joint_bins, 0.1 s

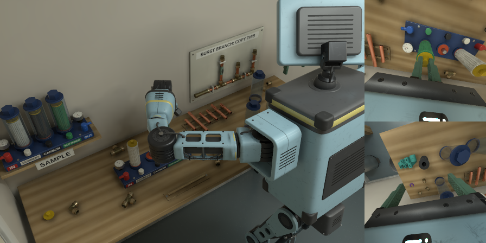R joints 108 65 -87 112 -82 98 -132, 400 -332 269, 0 1 -100, 0 100 1, 110. L joints 92 59 -82 95 86 -92 35, 473 371 182, 1 1 -100, 0 100 1, 14. Torso joints 510. Base. Camera -504 877 1190, 64 -39 -67, -54 -84 -2

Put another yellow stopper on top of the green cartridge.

128 128 128 128 128 128 128 255 128 128 128 128 128 128 128 1 128 128 128 128
